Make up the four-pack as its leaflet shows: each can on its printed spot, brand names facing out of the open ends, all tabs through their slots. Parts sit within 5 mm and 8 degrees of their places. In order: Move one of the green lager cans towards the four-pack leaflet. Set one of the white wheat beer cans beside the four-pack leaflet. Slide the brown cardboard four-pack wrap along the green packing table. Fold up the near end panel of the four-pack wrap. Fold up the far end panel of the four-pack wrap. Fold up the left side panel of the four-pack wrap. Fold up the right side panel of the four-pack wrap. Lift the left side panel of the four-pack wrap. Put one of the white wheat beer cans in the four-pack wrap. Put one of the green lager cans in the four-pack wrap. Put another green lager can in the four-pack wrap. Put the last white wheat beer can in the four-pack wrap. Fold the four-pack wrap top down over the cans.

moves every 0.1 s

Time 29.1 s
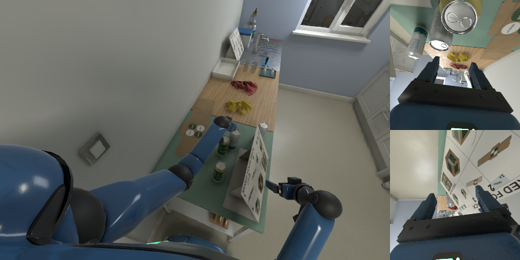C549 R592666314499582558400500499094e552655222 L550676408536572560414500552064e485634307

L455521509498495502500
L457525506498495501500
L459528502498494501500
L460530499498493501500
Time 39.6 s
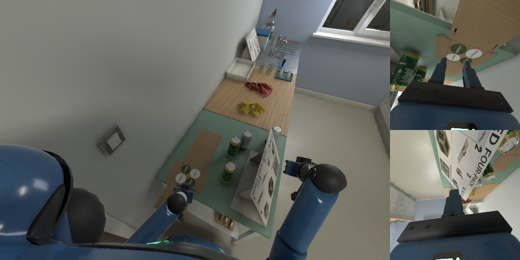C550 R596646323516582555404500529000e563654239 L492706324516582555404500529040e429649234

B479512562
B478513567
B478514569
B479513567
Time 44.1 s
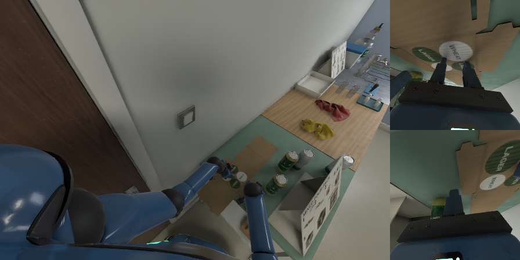C549 R586723327538586533434500575000e556656229 L558727354556582515474500596040e479646289

R503516504500498501500
R501511502
R499508501
R498505502
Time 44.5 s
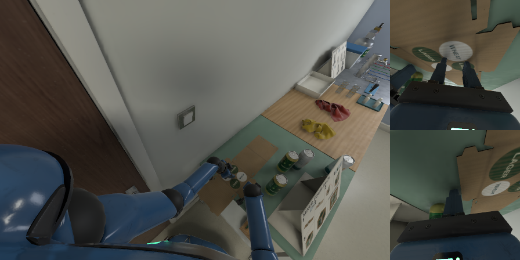C549 R587727328537587534433500574000e556655232 L558727354556582515474500596040e478646289

R497502505
R496501506
R496501506500499500500
hold
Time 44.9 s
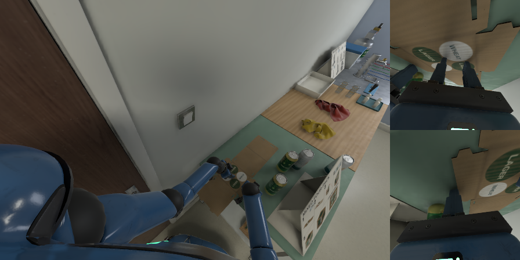C549 R585728330537587533433501574000e556655234 L558727354556582515474500596040e478646290

R499499503502500502500
R499496503504500503500
R499494503506500505500
R499494503507500507500
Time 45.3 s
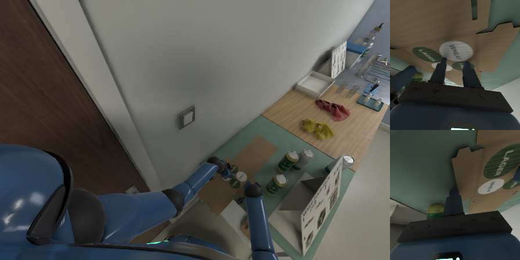C549 R585726330533586538433493574000e556655231 L558727354556582515474500596040e478646289

R498494503508500508500
R498494504509500508500
R497494505510500509500
R495494506511500509500
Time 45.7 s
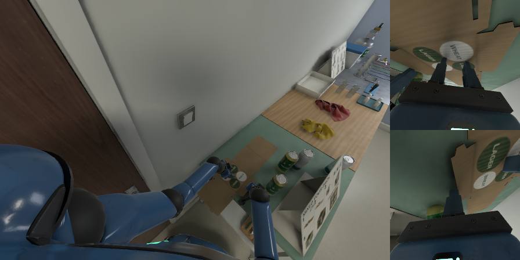C549 R585724331522584549435475572000e556656226 L558727354556582515474500596039e478646289

R493493508510500508500
R492493509508500507500
R496496506505500504500
hold
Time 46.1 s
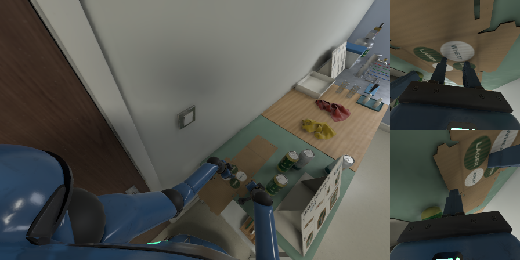C549 R582722333516580557437463569000e555655224 L558727354556582515474500596039e479646289

R500500500500500501500
hold
hold
R503503498495500496500
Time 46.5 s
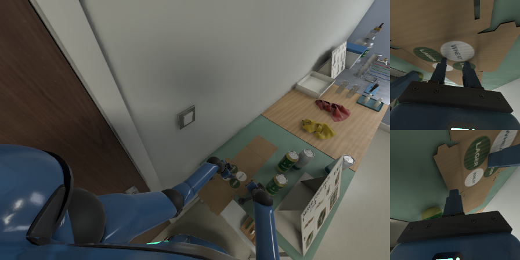C549 R582722333516581556437464569000e555655224 L558727354556582515474500596039e478646289

R505505495491500491500
R506506493489500489500
R506506493488500489500
R506505493488500489500
